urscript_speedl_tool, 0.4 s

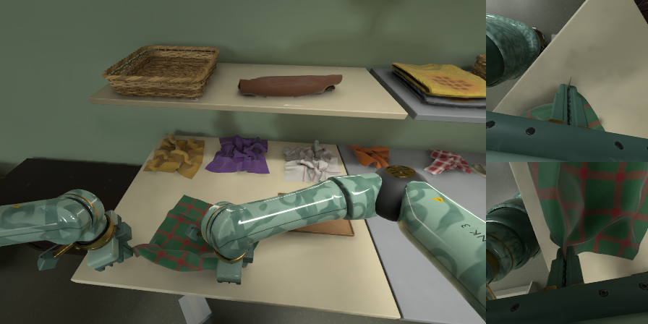R -23 514 146, 0 100 2, 8 -2 100, 2. L -299 513 174, 1 100 5, -43 -4 90, 2. Base. Head 6 46. Camera 1407, 0 72 70, 100 0 0

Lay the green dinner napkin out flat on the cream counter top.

speedl(in_tool([-0.003, 0.011, 0.067, 0.19, 0.01, 0.00]), a=5) # right
rq_move(255) # right
speedl(in_tool([0.011, -0.019, 0.070, 0.04, 0.02, -0.07]), a=5) # left
rq_move(243) # left
set_base([0.000, 0.000, 0.000])
set_head([0.00, 0.00])
